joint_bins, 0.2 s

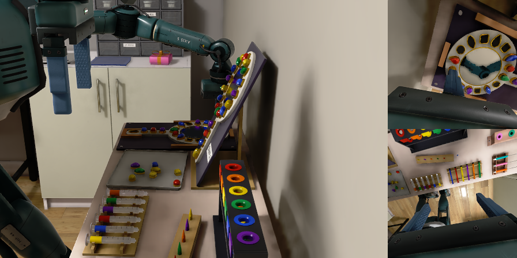R joints 134 72 -98 124 -58 110 -123, 301 -294 1122, 0 0 -100, 0 -100 0, 110. L joints 86 49 -100 68 -87 77 -64, 549 376 844, 0 0 -100, -99 -13 0, 0. Torso joints 364. Base. Camera 458 -885 1290, 1 94 -35, 100 -1 1

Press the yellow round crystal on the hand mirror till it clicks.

128 127 128 128 128 128 128 255 124 128 128 127 127 124 128 0 128 128 128 128
